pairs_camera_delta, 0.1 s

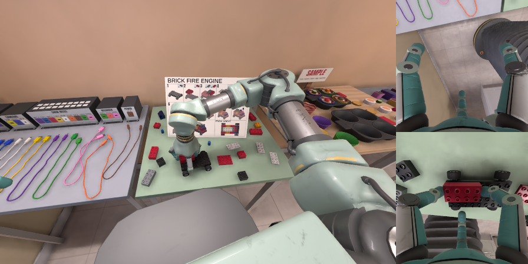R -44 120 554, -1 69 72, 97 19 -17, 66, tips 0 -43 145, 37 23 145, -32 18 144. L -434 119 214, 0 70 71, 89 -33 33, 142, tips 0 82 147, 71 -41 147, -71 -41 147. Base. Head -18 45. Camera 527, 0 -71 -71

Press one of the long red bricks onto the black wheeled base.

R: position x=+0 y=+0 z=+0 grip=+2 thumb thumb_x=+0 thumb_y=-2 thumb_z=+2 index index_x=+1 index_y=+1 index_z=+2 middle middle_x=-1 middle_y=+1 middle_z=+2 | L: position x=+0 y=+0 z=+0 | base forward=+0 left=+0 turn_left=+0.0
